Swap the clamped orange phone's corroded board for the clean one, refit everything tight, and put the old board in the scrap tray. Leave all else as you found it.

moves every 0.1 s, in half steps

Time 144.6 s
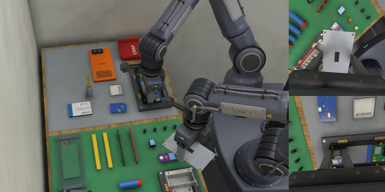C548 R517761482500600500479500598027e559666537 L544739414500600500564500577075e611655381

R500478500
R503466501
R498462504
R486460522e514498514
R467466544
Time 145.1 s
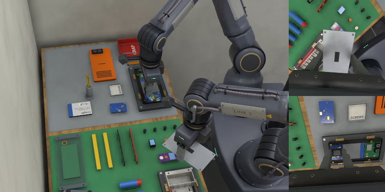C548 R515753483500600500479500598027e562664538 L544739414500600500564500577075e611655381

R446480567
R435494579
R429508585
R429518585
R435530579
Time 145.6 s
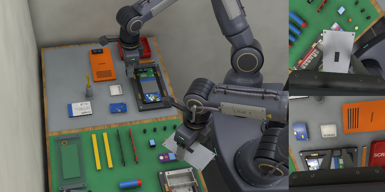C548 R497753506501600500479500598027e560668544 L544739414500600500564500577075e611655381

R445540570
R465550545501498502500
R486550519
R498538504e484518508
R501524502500500500510
